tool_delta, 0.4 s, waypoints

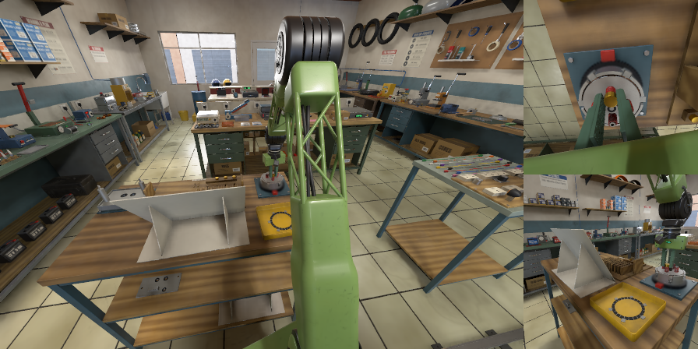R 63 530 814, 0 100 0, -95 0 -32, 20. Base. Head -22 32. Camera 623, 0 54 84, 100 0 0

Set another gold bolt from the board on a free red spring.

R500500500500500500515 B500500500
